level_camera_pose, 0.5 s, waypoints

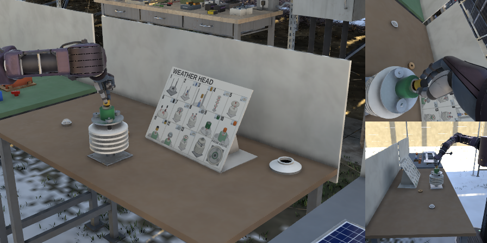R -274 567 1678, 23 97 3, -1 -3 100, 17, tips 13 25 105, 20 54 105, 5 54 105, -9 36 47, -18 35 42. Base. Camera 791, 0 36 93, 100 1 0
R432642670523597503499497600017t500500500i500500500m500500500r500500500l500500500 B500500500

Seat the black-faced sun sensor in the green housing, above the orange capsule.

R432645670523597502498499600002t500511497i499495499m500495498
